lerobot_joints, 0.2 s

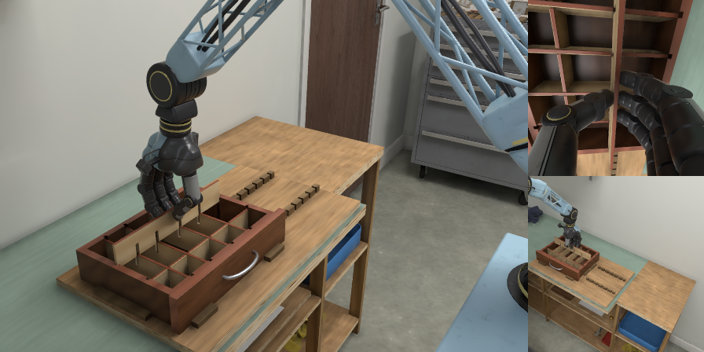R joints -6 36 -4 99 4 38 -3, 775 48 132, 11 1 -99, 99 6 11, 0, tips 0 -14 176, 30 10 178, 0 10 178, -30 10 178. Torso joints 468. Base. Camera 60 725 700, 52 -72 -45, -81 -59 1
{"j1.pos": -6.4, "j2.pos": 36.3, "j3.pos": -3.5, "j4.pos": 99.0, "j5.pos": 3.8, "j6.pos": 38.2, "j7.pos": -2.5, "grip.pos": 0, "thumb_x.pos": 0.0, "thumb_y.pos": -13.8, "thumb_z.pos": 175.5, "index_x.pos": 30.3, "index_y.pos": 10.1, "index_z.pos": 177.6, "middle_x.pos": 0.0, "middle_y.pos": 9.7, "middle_z.pos": 178.1, "ring_x.pos": -30.3, "ring_y.pos": 9.9, "ring_z.pos": 177.8, "t1.pos": 467.8, "forward.pos": 0.0, "left.pos": 0.0, "turn_left.pos": 0.0}

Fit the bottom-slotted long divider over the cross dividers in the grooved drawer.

{"j1.pos": -6.9, "j2.pos": 37.5, "j3.pos": -3.8, "j4.pos": 99.5, "j5.pos": 3.5, "j6.pos": 36.4, "j7.pos": -2.0, "grip.pos": 0, "thumb_x.pos": 0.0, "thumb_y.pos": 4.4, "thumb_z.pos": 166.9, "index_x.pos": 30.3, "index_y.pos": 1.6, "index_z.pos": 174.0, "middle_x.pos": 0.0, "middle_y.pos": -0.5, "middle_z.pos": 174.0, "ring_x.pos": -30.3, "ring_y.pos": 1.1, "ring_z.pos": 174.2, "t1.pos": 467.8, "forward.pos": 0.0, "left.pos": 0.0, "turn_left.pos": 0.0}
